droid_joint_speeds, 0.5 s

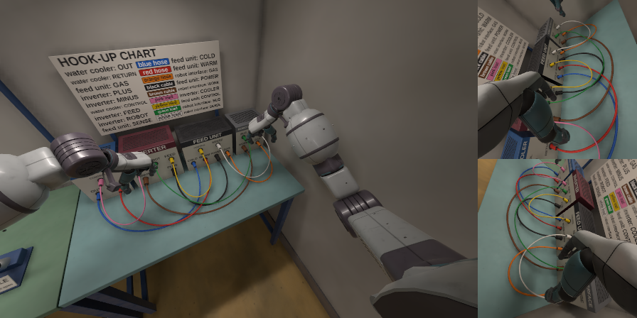R joints 49 29 -18 95 50 -95 -52, 742 -260 231, 20 -29 -94, 33 92 -21, 54, tips 22 7 153, 22 109 154, 9 54 93. L joints 73 66 -72 124 52 -63 14, 603 256 232, 13 28 -95, -75 66 9, 54, tips 22 -7 153, 21 -108 155, 8 -54 93. Torso joints 552. Base. Camera 130 -17 736, 70 -15 -69, -21 -98 0

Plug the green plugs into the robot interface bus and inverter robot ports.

done
